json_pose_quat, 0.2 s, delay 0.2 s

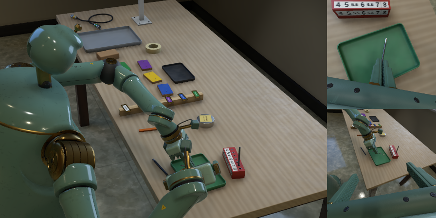R 394 -393 278, 53 69 -50, 85 -39 35, 110. L 563 -117 42, 38 -32 -87, -63 -78 1, 3. Camera -163 -1235 1107, 41 74 -53, 88 -48 1
{"right": {"position": [0.394, -0.393, 0.278], "rotation": [0.125, -0.678, -0.537, -0.486], "gripper": 0.110}, "left": {"position": [0.563, -0.117, 0.042], "rotation": [0.092, 0.912, -0.321, 0.239], "gripper": 0.003}}

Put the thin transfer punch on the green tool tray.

{"right": {"position": [0.394, -0.393, 0.279]}, "left": {"position": [0.565, -0.116, 0.020], "rotation": [0.092, 0.912, -0.320, 0.239], "gripper": 0.000}}
